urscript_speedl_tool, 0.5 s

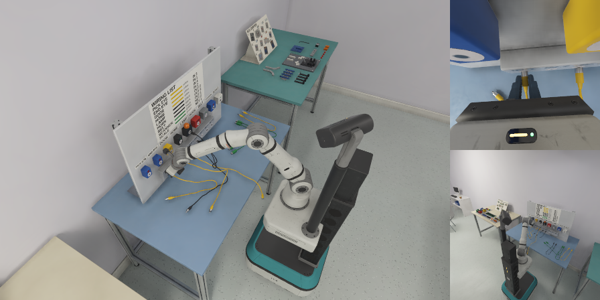R -296 1159 933, -41 88 23, 49 0 87, 13. Base. Camera 1254, 0 72 69, 100 0 0

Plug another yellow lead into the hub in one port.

speedl(in_tool([0.002, -0.001, 0.001, 0.00, 0.00, 0.00]), a=5)
rq_move(192)
set_base([0.000, 0.000, 0.000])
